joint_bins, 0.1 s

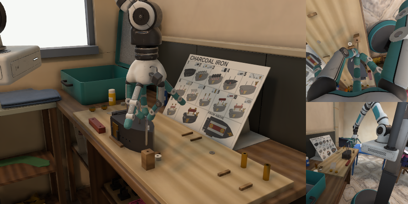R joints 21 31 109 0 39 -157, 530 -182 177, 0 0 -100, -71 70 0, 10, tips 0 -10 147, 113 -37 129, 8 12 145, -9 12 145, -113 -37 129. Torso joints 768. Base. Camera 473 -901 428, 10 95 -29, 99 -10 -1

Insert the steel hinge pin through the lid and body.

128 128 129 128 128 128 0 128 128 128 128 128 128 128 128 128 128 128 128 128 128 128 128 126 127 128
